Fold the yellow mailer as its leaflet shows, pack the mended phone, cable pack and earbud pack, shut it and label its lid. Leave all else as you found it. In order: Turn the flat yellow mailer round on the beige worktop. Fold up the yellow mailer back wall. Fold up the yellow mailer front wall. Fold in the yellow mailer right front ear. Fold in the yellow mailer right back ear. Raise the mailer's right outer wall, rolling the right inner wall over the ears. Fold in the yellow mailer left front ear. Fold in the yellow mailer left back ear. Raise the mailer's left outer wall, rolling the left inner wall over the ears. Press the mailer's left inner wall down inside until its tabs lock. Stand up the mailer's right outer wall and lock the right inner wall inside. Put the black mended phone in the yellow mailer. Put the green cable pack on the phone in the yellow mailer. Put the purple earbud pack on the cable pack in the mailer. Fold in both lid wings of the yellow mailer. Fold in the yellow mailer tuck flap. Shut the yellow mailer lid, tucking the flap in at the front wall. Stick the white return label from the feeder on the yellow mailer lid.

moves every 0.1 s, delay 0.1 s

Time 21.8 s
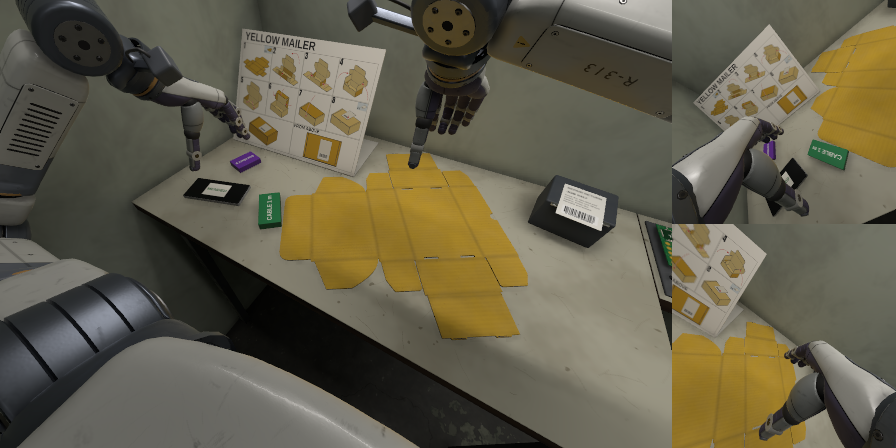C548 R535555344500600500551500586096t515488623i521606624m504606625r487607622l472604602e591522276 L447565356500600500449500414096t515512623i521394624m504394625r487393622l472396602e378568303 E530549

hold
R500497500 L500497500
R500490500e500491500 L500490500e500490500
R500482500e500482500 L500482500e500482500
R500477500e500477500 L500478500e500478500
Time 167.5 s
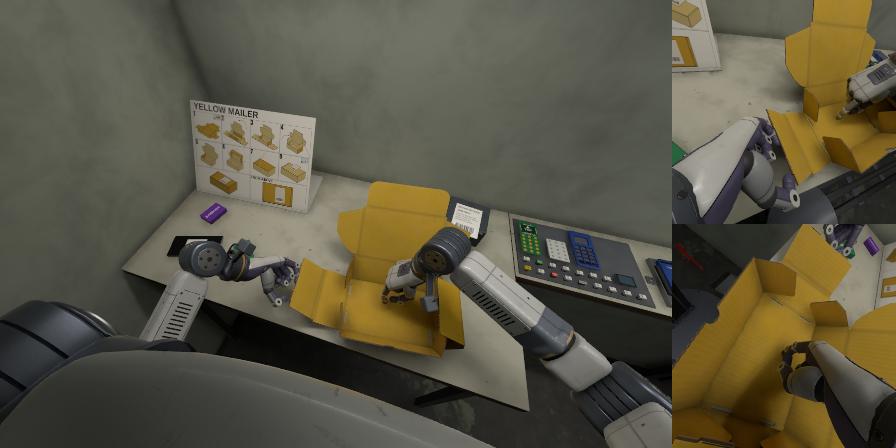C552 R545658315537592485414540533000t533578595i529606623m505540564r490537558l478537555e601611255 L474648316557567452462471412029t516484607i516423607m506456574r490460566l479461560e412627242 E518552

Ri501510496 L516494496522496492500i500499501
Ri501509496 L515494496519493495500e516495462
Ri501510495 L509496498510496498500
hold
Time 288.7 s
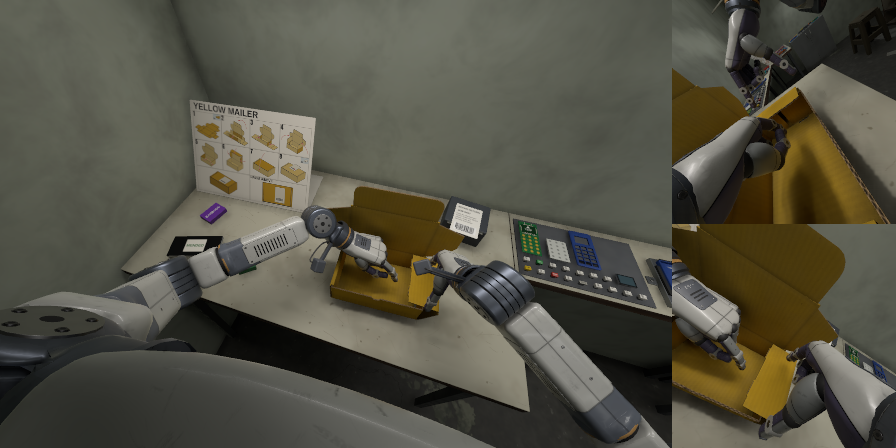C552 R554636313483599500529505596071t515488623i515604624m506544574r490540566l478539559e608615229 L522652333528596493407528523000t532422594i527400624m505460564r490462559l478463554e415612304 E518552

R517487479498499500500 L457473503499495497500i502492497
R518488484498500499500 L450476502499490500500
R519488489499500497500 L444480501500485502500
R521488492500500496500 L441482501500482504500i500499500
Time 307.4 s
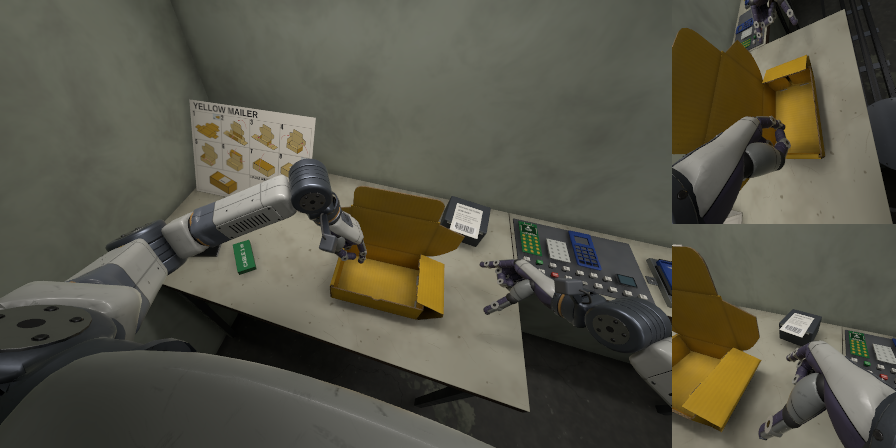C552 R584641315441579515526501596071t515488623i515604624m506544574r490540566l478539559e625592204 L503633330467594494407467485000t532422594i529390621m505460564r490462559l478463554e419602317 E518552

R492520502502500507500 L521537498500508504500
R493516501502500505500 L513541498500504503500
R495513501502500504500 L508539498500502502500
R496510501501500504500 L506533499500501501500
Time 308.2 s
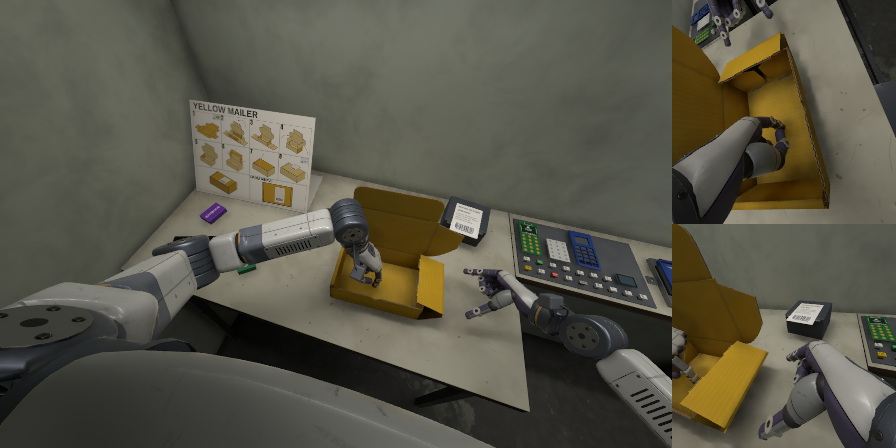C552 R580650316433572518526501596071t515488623i515604624m506544574r490540566l478539559e622598205 L511658329461592497408461493000t532422594i529390621m505460564r490462559l478463554e428610313 E518552

L499509500
hold
hold
R501501502500500501500 Li501497499
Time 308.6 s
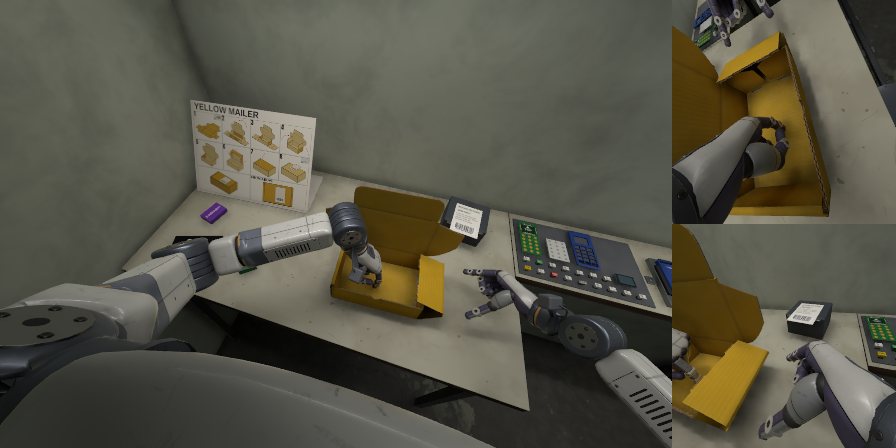C552 R580650316433572518526500596071t515488623i515604624m506544574r490540566l478539559e622598205 L512658330464593497407464493000t532422594i528392622m505460564r490462559l478463554e428610313 E518552

hold
Li500496499
hold
Li500495499
Li500495498
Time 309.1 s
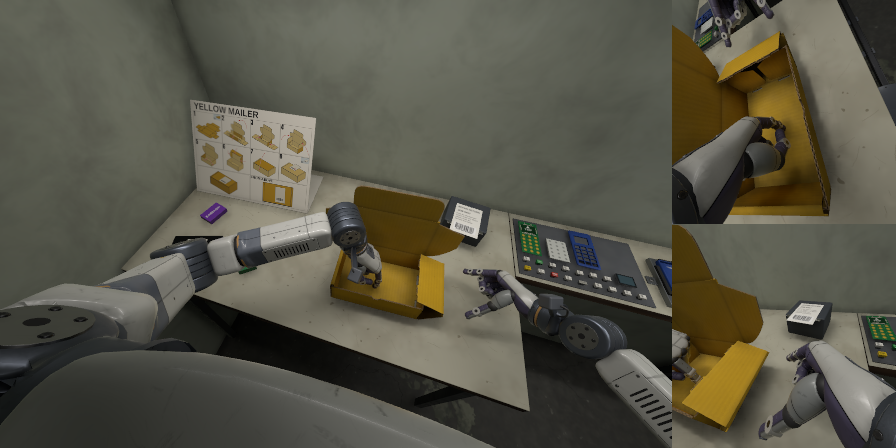C552 R580649316433572518526500596071t515488623i515604624m506544574r490540566l478539559e622598205 L512658330464593497407464493000t532422594i529392622m505460564r490462559l478463554e427610313 E518552

hold
hold
Li501494498
hold
hold
Li501493497
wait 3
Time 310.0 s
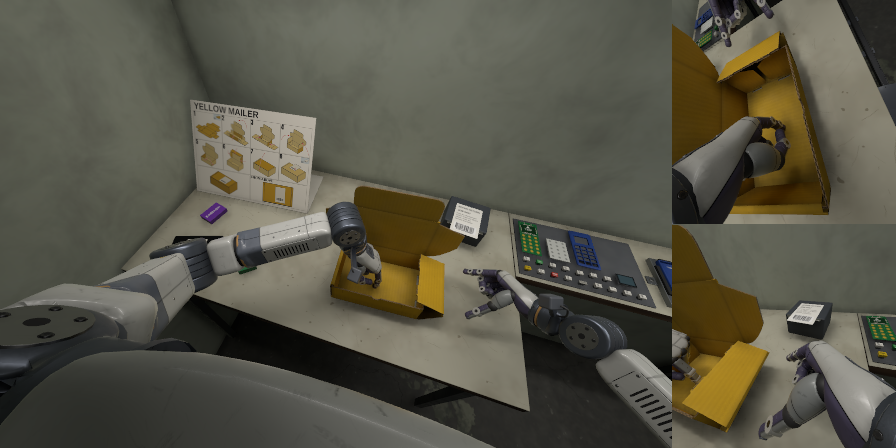C552 R580649316433572518526500596071t515488623i515604624m506544574r490540566l478539559e623598205 L511658330464593497407464493000t532422594i529391622m505460564r490462559l478463554e427610313 E518552

Li500493497
hold
Li500492497
hold
R501501501
Li501492497
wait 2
R494508503501500502500 Li501492496
R486517504501501505500
R482519505
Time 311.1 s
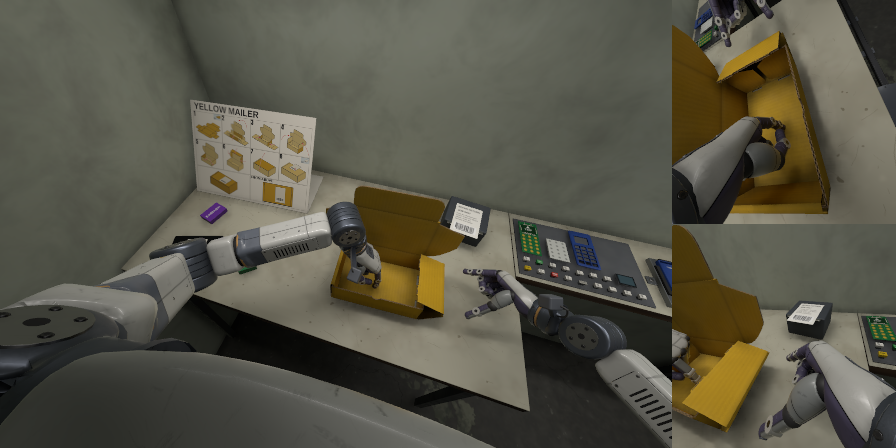C552 R580650316432571519526500596071t515488623i515604624m506544574r490540566l478539559e622599205 L511658330464593497407464493000t532422594i529391622m505460564r490462559l478463554e427610313 E518552

R483513505500500501500
R483506505500500497500
R483503505499500495500
R484502505498500495500
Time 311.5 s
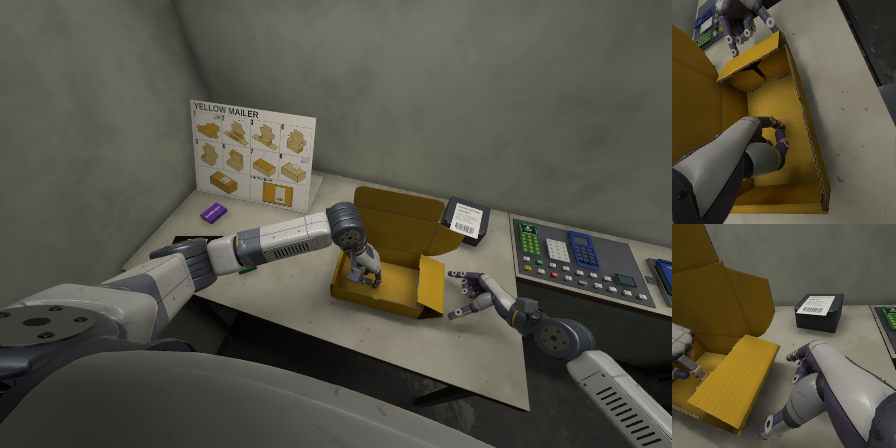C552 R571656318432570519527500596071t515488623i515604624m506544574r490540566l478539559e616606207 L511658330464593497407464493000t532422594i529391621m505460564r490462559l478463554e427610313 E518552

R485501505498500494500
R485498505498500493500
R485495505498500492500
R485494506497500491500 Li500492497
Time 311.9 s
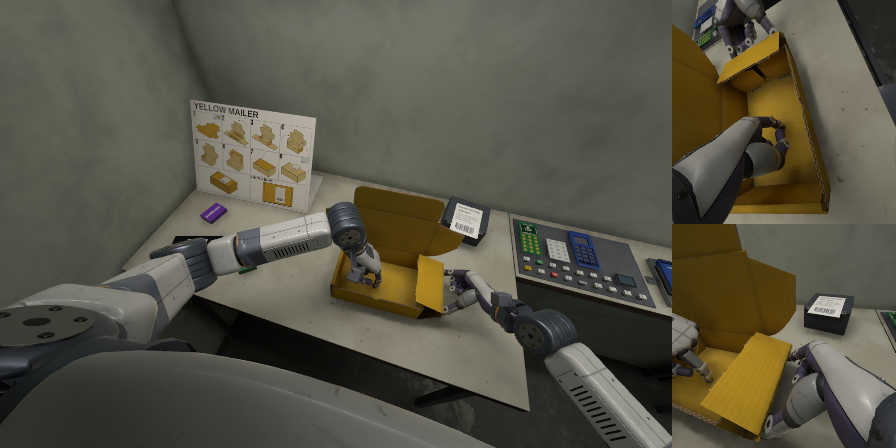C552 R564655320438577517527500596071t515488623i515604624m506544574r490540566l478539559e611612209 L511658330464593497407464493000t532422594i529391621m505460564r490462559l478463554e427610313 E518552

R485494506497500490500
R485496505497500491500
R487498505498500492500i501502499
R491497504504501492500
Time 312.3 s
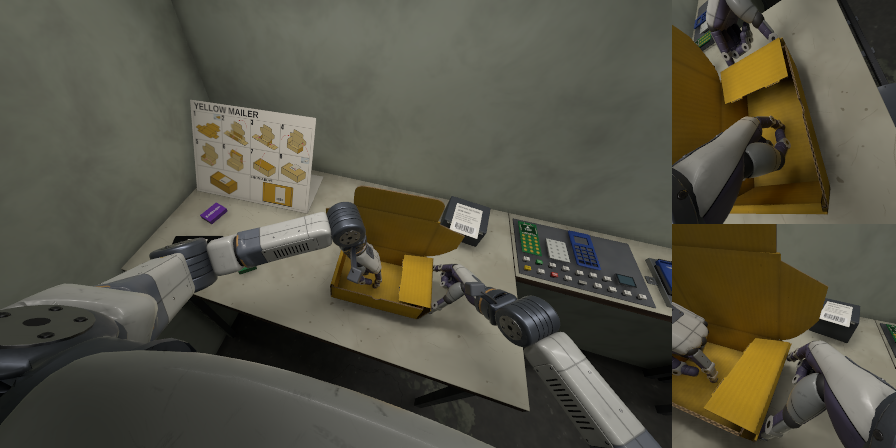C552 R560653321448584514527500596071t515488623i515604624m506544574r490540566l478539559e607616213 L511658330464593497407464493000t532422594i529391621m505460564r490462559l478463554e427610313 E518552

R496495501511502492500i501503499
R498493498515503493500
R498492498516502493500t502501500i501505498
R498493498516500491500 Li501491497
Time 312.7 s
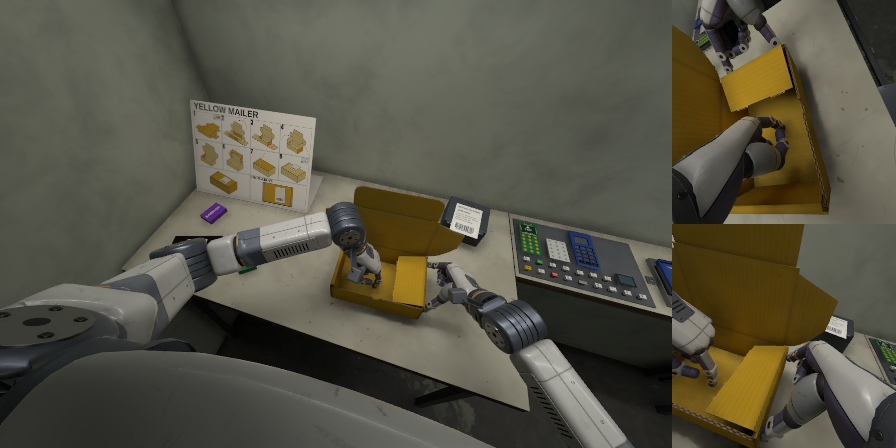C552 R557651322459587528529483594072t513487623i515605624m506544574r490540566l478539559e600620207 L511658330464593497407464493000t532422594i528391621m505460564r490462559l478463554e427610313 E518552

R497493498515498490500i500502499
R495495498513495492500t504502500i500502499
R494497500509491495500 L500508500
R493499502505486496500 Li501493497
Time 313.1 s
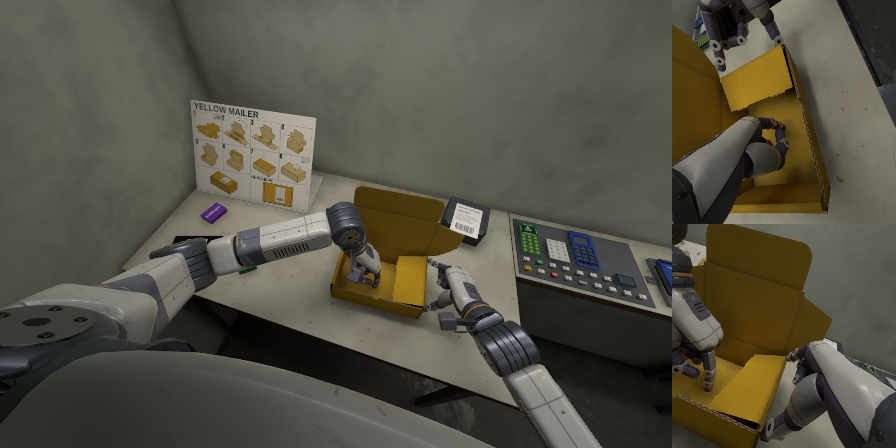C552 R556647321468584543521462590071t513488622i516603625m506544574r490540566l478539559e598620202 L511658330464593497407464493000t532422594i529390622m505460564r490462559l478463554e427610313 E518552

R493500504502483498500t507502501
R493501504499483499500t507504502
R493503505495484499500 Li501493497
R493505505491486499500 Li501492496
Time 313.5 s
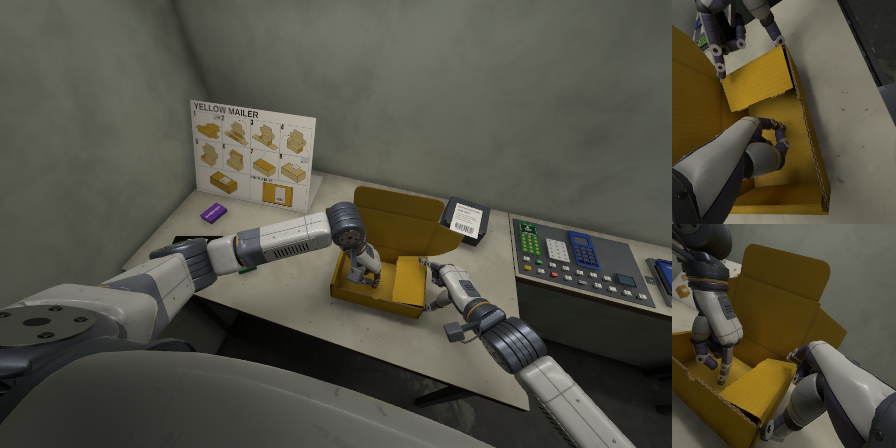C552 R553647321462585536498460592070t514488622i516602625m506544574r490540566l478539559e613610211 L511658330464593497407464493000t532422594i529392623m505460564r490462559l478463554e427610313 E518552

R494507506488488499500t507503501
R495509506486490499500 Li501491496
R495511506485492499500 Li501488494
R496508504489496499500
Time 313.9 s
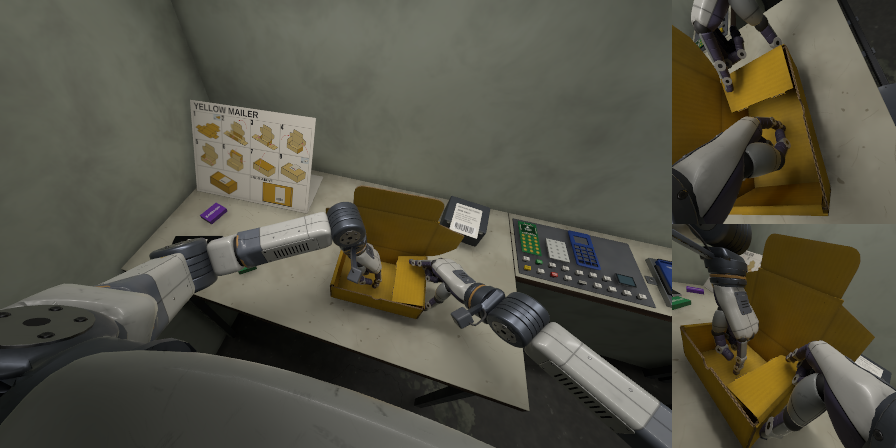C552 R551650322460590515481476595069t516489623i516602625m506544574r490540566l478539559e622601226 L511658330464593497407464493000t532422594i529392622m505460564r490462559l478463554e427610313 E518552

hold
R498503501498500500500i499504498
Ri499505498 Li501490496
Rt505502500i499506498
